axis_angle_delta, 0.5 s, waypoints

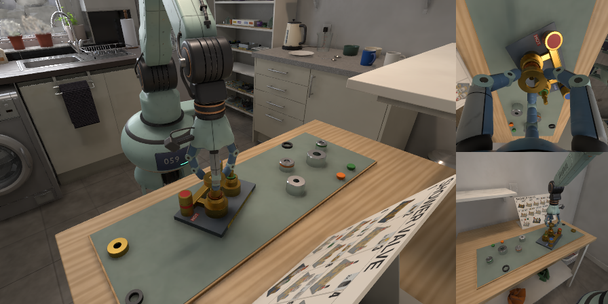R 465 -18 124, 0 0 -100, -94 33 0, 43, tips 0 -29 146, 26 15 146, -26 15 146. Base. Camera 901 -203 469, -77 39 -51, 46 89 -2

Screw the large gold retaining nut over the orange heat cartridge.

position: 0.0 0.0 -3.3; rotation: -0.09 -0.98 -0.18 0.1; gripper: 2.9; thumb: 0.0 1.6 -0.6; index: -2.2 -1.1 -1.0; middle: 2.2 -1.2 -1.0
base: 0.0 0.0 0.0
